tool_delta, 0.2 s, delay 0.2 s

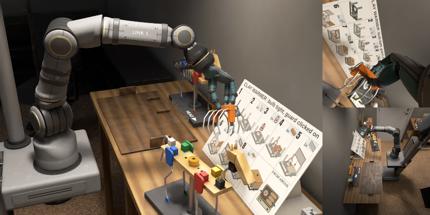R 174 453 942, 13 85 -51, 93 7 36, 14, tips 12 20 105, 20 45 106, 6 47 106. Base. Camera 761, 0 44 90, 100 0 0

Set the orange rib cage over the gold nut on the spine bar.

R468434529494536491486t502513497i498490496m500498498 B500500500
